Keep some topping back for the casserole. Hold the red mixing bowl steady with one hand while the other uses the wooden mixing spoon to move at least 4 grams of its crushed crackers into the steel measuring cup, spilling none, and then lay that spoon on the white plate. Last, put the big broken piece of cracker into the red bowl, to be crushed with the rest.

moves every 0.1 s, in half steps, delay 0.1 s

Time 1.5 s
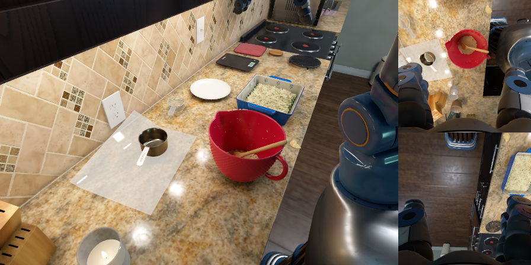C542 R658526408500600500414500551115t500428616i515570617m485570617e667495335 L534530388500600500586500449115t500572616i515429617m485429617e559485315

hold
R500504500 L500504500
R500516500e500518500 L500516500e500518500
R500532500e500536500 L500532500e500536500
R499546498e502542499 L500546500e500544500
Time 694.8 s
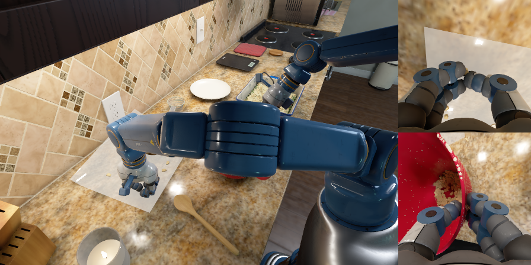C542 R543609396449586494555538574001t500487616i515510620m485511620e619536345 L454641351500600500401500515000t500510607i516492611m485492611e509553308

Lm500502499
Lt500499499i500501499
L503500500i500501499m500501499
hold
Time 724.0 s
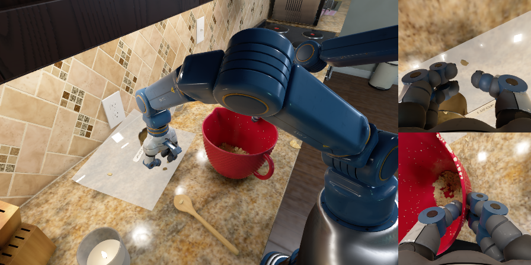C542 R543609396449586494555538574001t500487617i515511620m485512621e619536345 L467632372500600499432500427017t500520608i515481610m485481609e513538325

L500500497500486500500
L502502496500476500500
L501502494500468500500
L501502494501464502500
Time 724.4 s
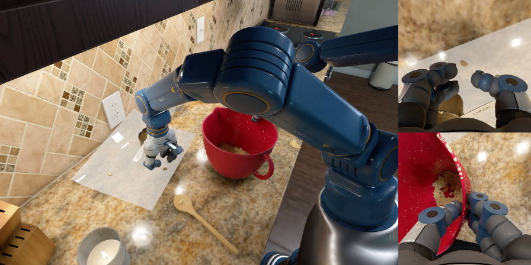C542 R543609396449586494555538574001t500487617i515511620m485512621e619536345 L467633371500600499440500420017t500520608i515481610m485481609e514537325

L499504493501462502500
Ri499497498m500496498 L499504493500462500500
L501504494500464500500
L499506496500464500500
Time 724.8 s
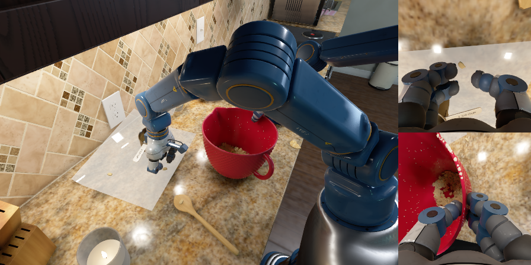C542 R543609396449586494555538574001t500487617i515511620m485512621e619536345 L467634370500600500465500407017t500520608i515481610m485481609e514536326

L500508500500462500500
L498508504500462500500
L496510505500464500500
L496510505500464500500
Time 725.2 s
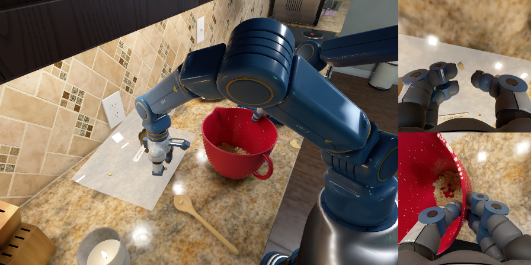C542 R543609396449586494555538574001t500487617i515511620m485511621e619536345 L467635369500600500492500400017t500520608i515481610m485481609e514536329

L498510504500466500500
L498508504500472500500
L498506504500480500500
L500504503500490500500e501498512
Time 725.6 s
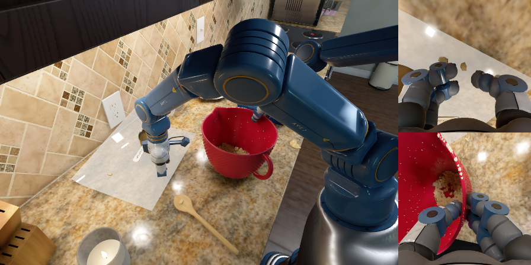C542 R543609396449586494555538574001t500487617i515511620m485511621e619536345 L466638370500600500518500402017t500520608i515481610m485481609e514537331

L501502502500496500500
hold
hold
L501504492
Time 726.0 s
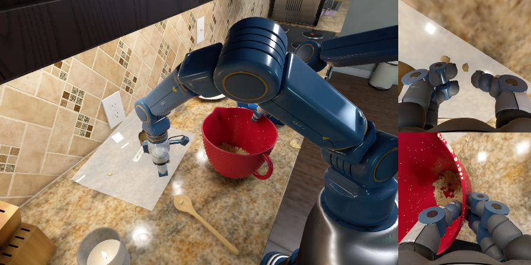C542 R543609396449586494555538574001t500487617i515511620m485511621e619536345 L466638371500600500523500403017t500520608i515481610m485481609e514537333

L503510485
L503512488
L500510497
L501506502
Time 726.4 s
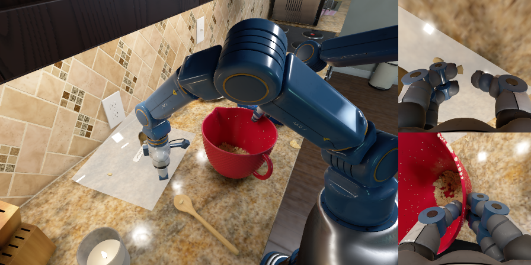C542 R543609396449586494555538574001t500487617i515511620m485511621e619536345 L466640369500600500523500403017t500520608i515481610m485481609e513537331

L500502500
hold
L500500500
hold
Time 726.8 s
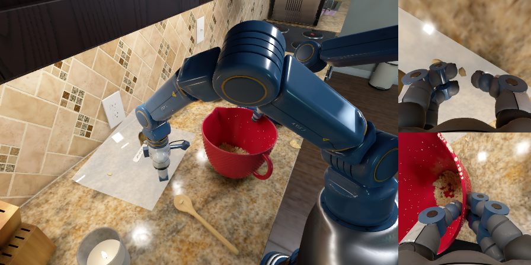C542 R543609396449586494555538574001t500487617i515511620m485511621e619536345 L466641369500600500523500403017t500520608i515481610m485481609e513537331

hold
hold
hold
hold
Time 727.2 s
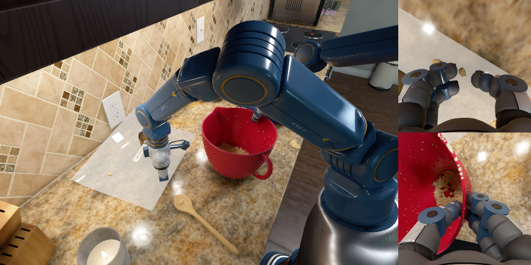C542 R543609396449586494555538574001t500487617i515511620m485511621e619536345 L466641369500600500523500403017t500520608i515481610m485481609e513537332

hold
hold
hold
Lt500497500i500504500m500503500
L500500503t500495500i500505500m500505500
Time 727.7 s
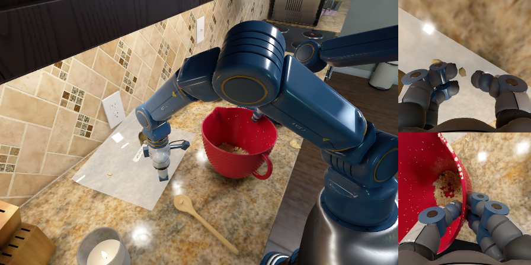C542 R543609396449586494555538574001t500487617i515511620m485511621e619536345 L466641369500600500523500403017t500520608i515481610m485481609e513537332

L498500504t500495500i500505500
L499500506t500495500i500507502m500505501
L499500506t500495500i500507502m500506503
L499498506t500495500i500507501m500506502
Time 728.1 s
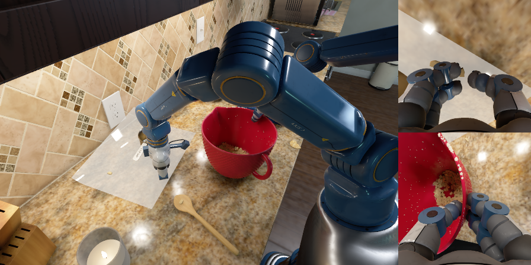C542 R543609396449586494555538574001t500487617i515511620m485511621e619536345 L466641370500600500523500403007t500515608i515487611m485486610e513538332

L499502506t500499499i500506499m500507500
Li500505498m500506498
Ri501497499m500497499 Li500504499
Li500504498m500503499
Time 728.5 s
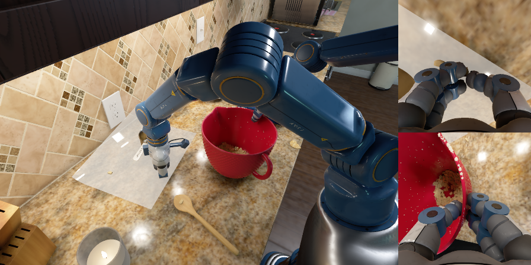C542 R543609396449586494555538574001t500487617i515511620m485511621e619536345 L466641371500600500523500403000t500514608i515493611m485493611e513538332

L500502500m500503499
Lm500503499
L500502500t500499500m500500501
L500504500t500497499i500502499m500501500
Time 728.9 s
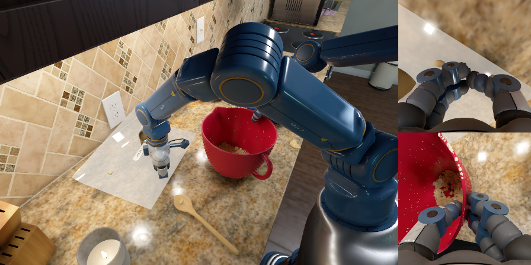C542 R543609396449586494555538574001t500487617i515511620m485511621e619536345 L466641370500600500523500403000t500514607i515496609m485495610e512538332

Lm500501499
Li500502499
L500502500t500498499m500501499
hold
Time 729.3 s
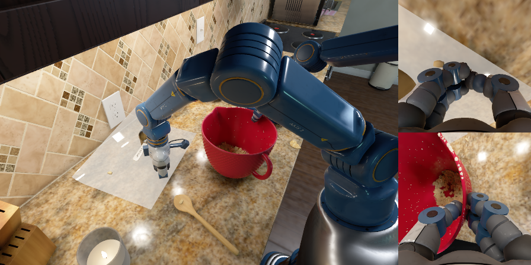C542 R543609396449586494555538574001t500487617i515511620m485511621e619536345 L466641370500600500523500403000t500511606i515498609m485496609e512538332

Li500501499
hold
Lt500499500
L500498500
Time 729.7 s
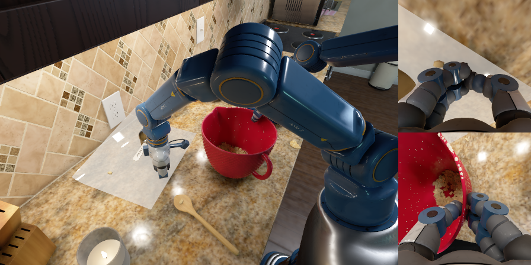C542 R543609396449586494555538574001t500487617i515511620m485511621e619536345 L466641370500600500523500403000t500511606i516498608m485496609e512538332

L500496500
L500490500m500501499
L500484500
L501486502t500499499
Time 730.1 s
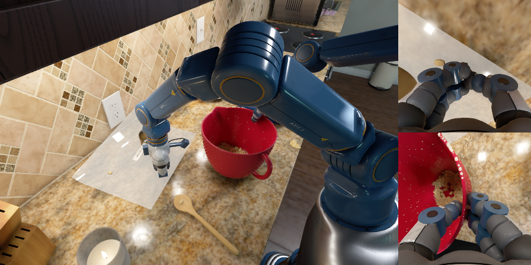C542 R543609396449586494555538574001t500487617i515511620m485511621e619536345 L466640370500600500523500403000t500511607i516498608m485496609e513538332

L500492500
hold
Lt500499500
hold
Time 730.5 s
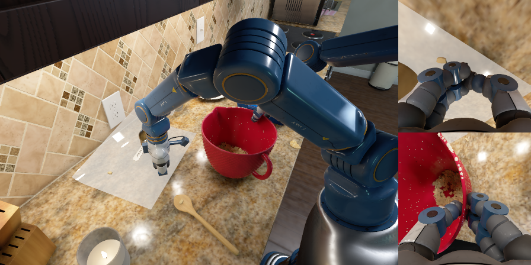C542 R543609396449586494555538574001t500487617i515511620m485511621e619536345 L466639370500600500523500403000t500510606i516498608m485496609e513537332

hold
Li499501499
hold
hold
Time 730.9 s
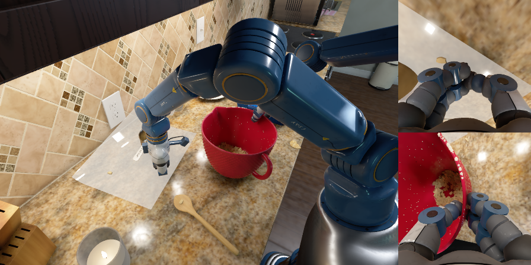C542 R543609396449586494555538574001t500487617i515511620m485511621e619536345 L466639370500600500523500403000t500510607i516498608m485496609e513537332

hold
Li500501499
hold
hold
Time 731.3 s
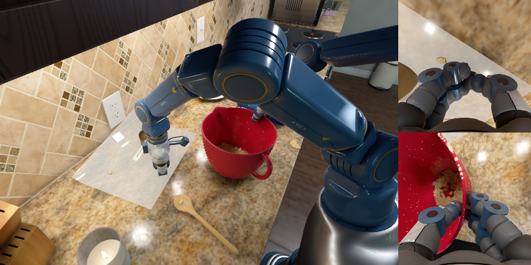C542 R543609396449586494555538574001t500487617i515511620m485511621e619536345 L466639370500600500523500403000t500510607i516498608m485496609e513537332

hold
Rt500506496i499497498
hold
hold
hold
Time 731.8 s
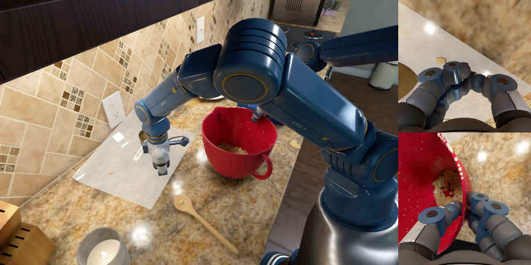C542 R543609396449586494555538574001t500487616i515511620m485511621e619536345 L466639370500600500523500403000t500510607i516498608m485496609e513537332

hold
hold
hold
hold
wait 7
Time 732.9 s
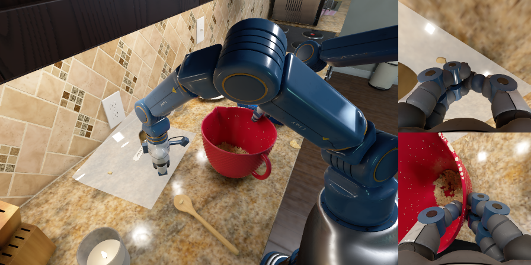C542 R543609396449586494555538574001t500487616i515511620m485511621e619536345 L466639370500600500523500403000t500510607i516498608m485496609e513537332

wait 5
L511498484500508500500
L520496464500514500500
L528492448500520500500
L532490440500524500500
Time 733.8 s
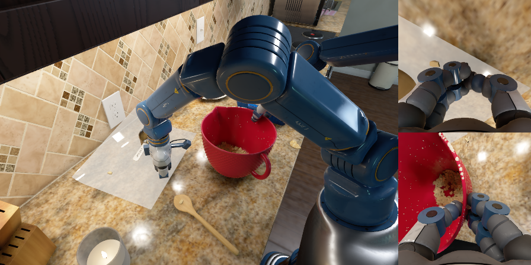C542 R543609396449586494555538574001t500487616i515511620m485511621e619536345 L468638367500600500517500402000t500510607i516498608m484496609e515535330

L535492435500526500500
L537492433500528500500
L535494435500526500500
L533496439500524500500
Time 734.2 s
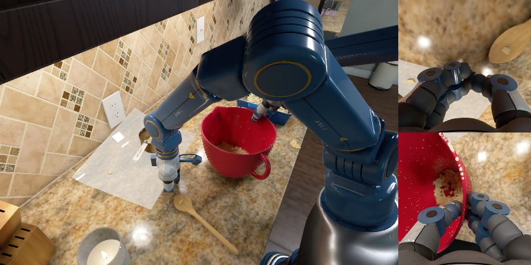C542 R543609396449586494555538574001t500487616i515512620m485511621e619536345 L475637353500600500498500400000t500510607i516498608m484496609e522528322

L528500451502520499500
L522504463502516499500
L517508469500512500500
L512508476500510500500
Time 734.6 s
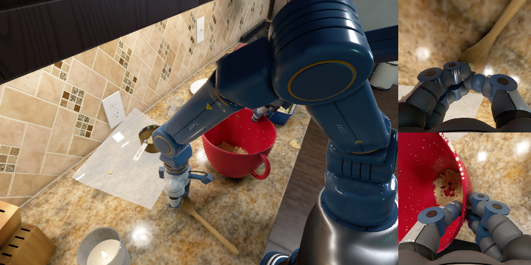C542 R543609396449586494555538574001t500487616i515512620m485511621e619536345 L482637341500600501482501402000t500510607i516498608m484496609e527525315

L507504487e503498500
Le501496507
hold
Rt500505497i501496499m500496498
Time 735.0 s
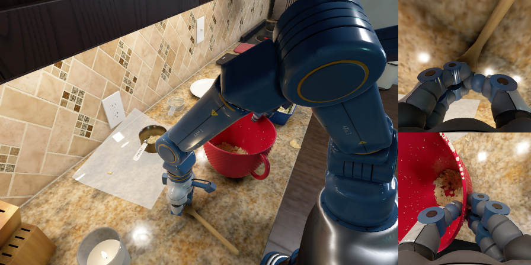C542 R543609396449586494555538574001t500487616i515512620m485511621e619536345 L483638338500600501478501403000t500510607i516498608m484496609e528525314

hold
hold
hold
hold
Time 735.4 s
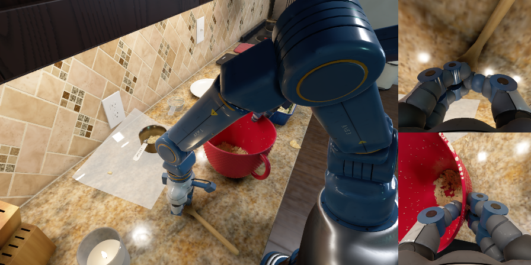C542 R543609396449586494555538574001t500487616i515511620m485511620e619536345 L483638338500600501478501403000t500510607i516498608m484496609e528525314

hold
hold
hold
hold
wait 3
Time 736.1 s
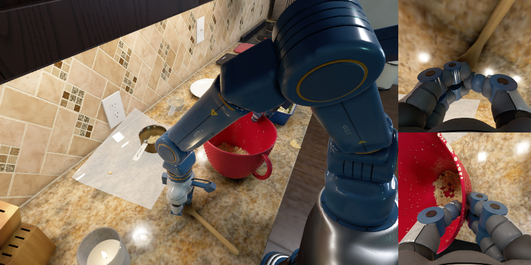C542 R543609396449586494555538574001t500487616i515510620m485511620e619536345 L483638338500600501478501403000t500510607i516498608m484496609e528525314

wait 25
Ri499497498m501497498
hold
hold
hold
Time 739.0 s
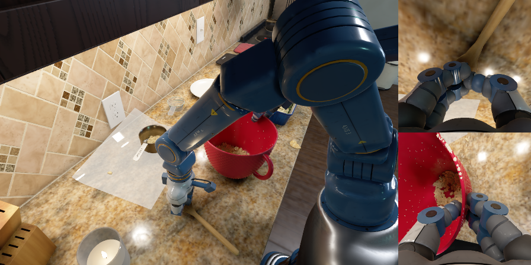C542 R543609396449586494555538574001t500487616i515511620m485511620e619536345 L483638338500600501478501403000t500510607i516498608m484496609e528525314

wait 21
Ri500497499m499496499
hold
hold
hold
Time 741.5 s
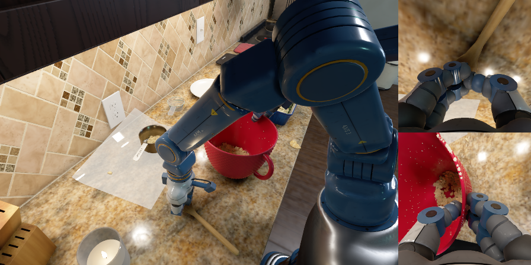C542 R543609396449586494555538574001t500487616i515511620m485511621e619536345 L483638338500600501478501403000t500510607i516498608m484496609e528525314

hold
hold
hold
hold
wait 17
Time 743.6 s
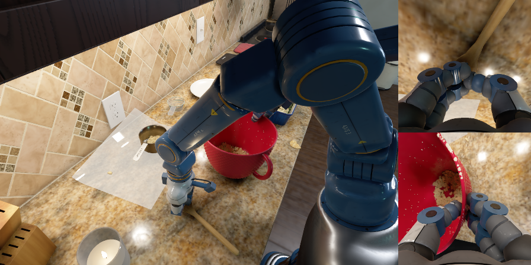C542 R543609396449586494555538574001t500487616i515511620m485511621e619536345 L483638338500600501478501403000t500510607i516498608m484496609e528525314

hold
hold
hold
hold
hold
hold
hold
hold
hold
Rm501497498
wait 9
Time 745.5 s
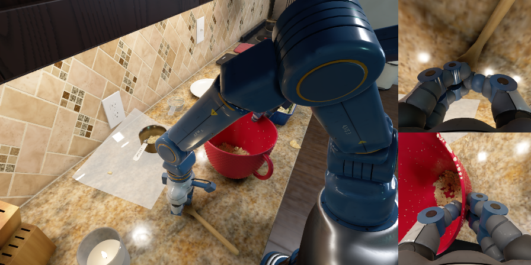C542 R543609396449586494555538574001t500487616i515510620m485511620e619536345 L483638338500600501478501403000t500510607i516498608m484496609e528525314

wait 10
Rt500505498i500496498m500496499
hold
hold
Lt500501500i499497501m500498500
Lt500506501i499491502m500491503
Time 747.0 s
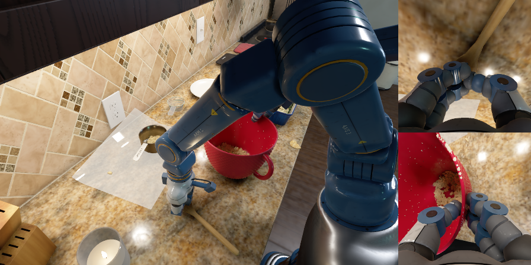C542 R543609396449586494555538574001t500487617i515510620m485511621e619536345 L483638338500600501478501403000t500510607i516498608m484496609e528525314

Lt500510501i499486502m500486501
Li499485501m500487501
Lm500490501
Lm500494500
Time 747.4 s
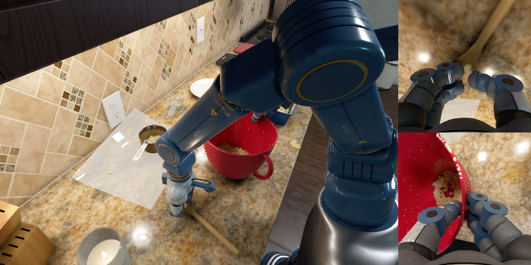C542 R543609396449586494555538574001t500487617i515510620m485511621e619536345 L483638338500600501478501403008t500517607i515488609m484487610e528525314

hold
hold
hold
L500498500
L491486502
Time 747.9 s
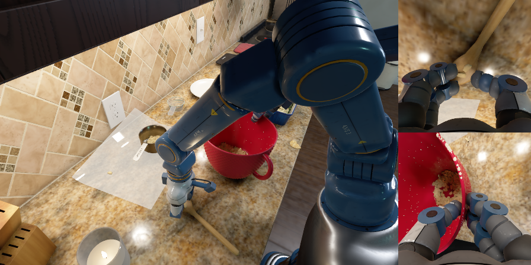C542 R543609396449586494555538574001t500487617i515510620m485511621e619536345 L483638338500600501478501403016t500520608i515481609m484481610e528525314

L478472504
L451478512
L424492519
L408500521
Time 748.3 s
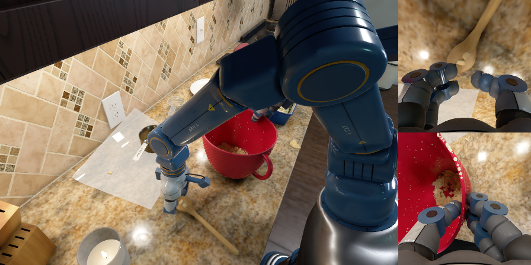C542 R543609396449586494555538574001t500487617i515510620m485510621e619536345 L478634339500600501478501402017t500520608i515481609m484481610e527526313

L403502522
L403500522498500501500
L404500524
L407500530
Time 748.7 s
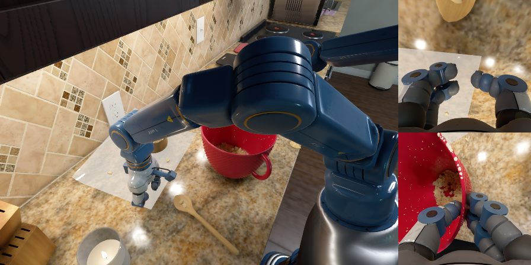C542 R543609396449586494555538574001t500486617i515510620m485510621e619536345 L457634344500600500478500402017t500520608i515481609m484481610e515539314

L411502536
Rt500506496i501497498m499498498 L421504549501500504500
L429508558
L436508565501500504500
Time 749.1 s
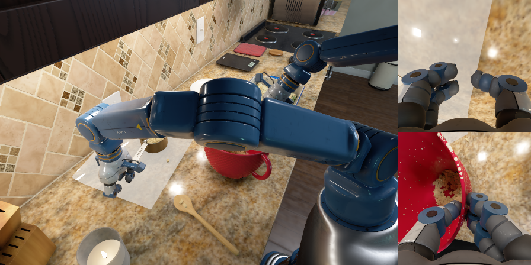C542 R543609396449586494555538574001t500487617i515510620m485510621e619536345 L438634352500600500478500403017t500520608i515481609m484481610e504555322

L445508566499500506500
L458506553
L473504537501500504500
L486502518
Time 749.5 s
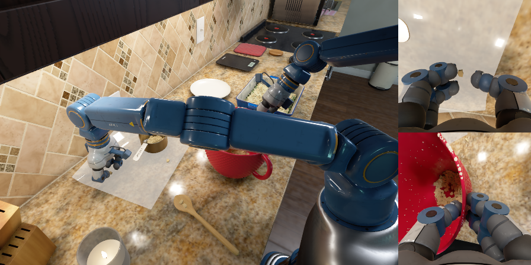C542 R543609396449586494555538574001t500487616i515511620m485512620e619536345 L426636366498600500478500403017t500520608i515481609m484481610e499571338

L494500505
hold
hold
L499508498
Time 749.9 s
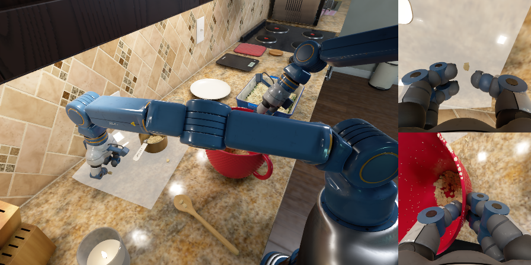C542 R543609396449586494555538574001t500487616i515511620m485512620e619536345 L424637368496600501477500403017t500520608i515481609m484481610e498574341

L496518498
L496520498
L499514498
L500506500
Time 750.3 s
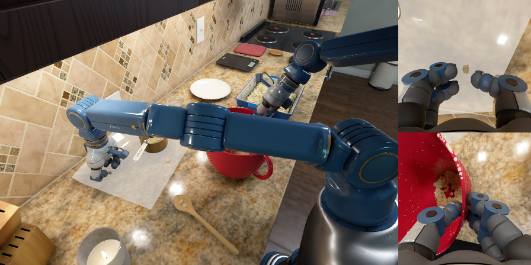C542 R543609396449586494555538574001t500487616i515511620m485512620e619536345 L423640368496600501477500403017t500520608i515481609m484481610e498577342

hold
hold
Ri500497499m500496499
Lt500498500i500503500m500503500
Lt500495500i500505500m500505500
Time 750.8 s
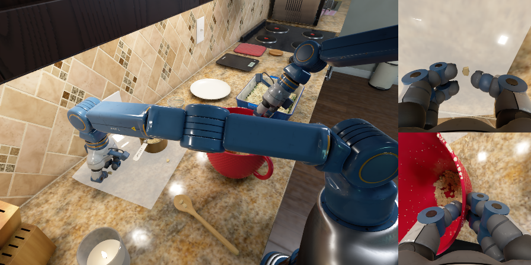C542 R543609396449586494555538574001t500487616i515511620m485512621e619536345 L423641368496600501477500403017t500520608i515481609m484481610e498577342

Lm500506500
Lt500495500i500506501m500506501
Lt500495500i500506502m500507502
Lt500495500i500507502m500507501
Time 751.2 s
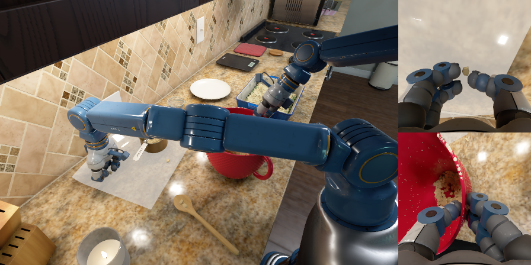C542 R543609396449586494555538574001t500487616i515510620m485511621e619536345 L423641368496600501477500403006t500515608i515486610m484486611e498577342

Lt500495500i500506500m500507500
L499502498t500495500i500505499m500505498
Lt500495500i500504499m500504498
Lt500495500i500504499m500504498
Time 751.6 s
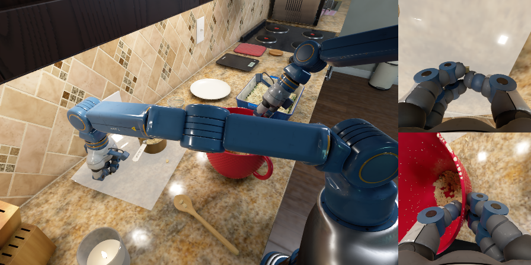C542 R543609396449586494555538574001t500487616i515510620m485511621e619536345 L423641368496600501477500403000t500510608i515493611m484493611e498577342

Lt500495500i500504499
Lt500499499i500501500m500501500
L500502500t500497497i500503498m500503498
Lt500496497i500503497
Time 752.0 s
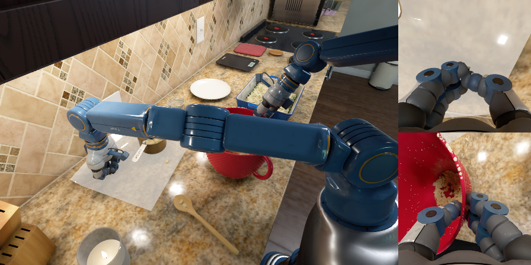C542 R543609396449586494555538574001t500487616i515510620m485511621e619536345 L423641368496600501477500403000t500507608i515495611m484494611e498578342

hold
hold
Lm501503498
Li499501499
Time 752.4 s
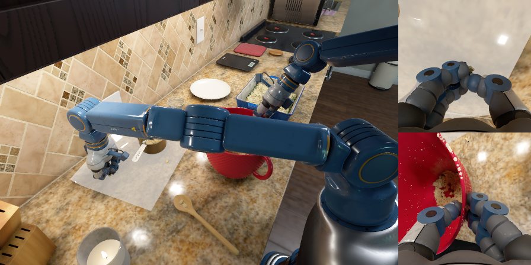C542 R543609396449586494555538574001t500487616i515510620m485511621e619536345 L423641368496600501477500403000t500505608i517497609m484495611e498578342

L500498500
L500496500
L501492502
L501486502
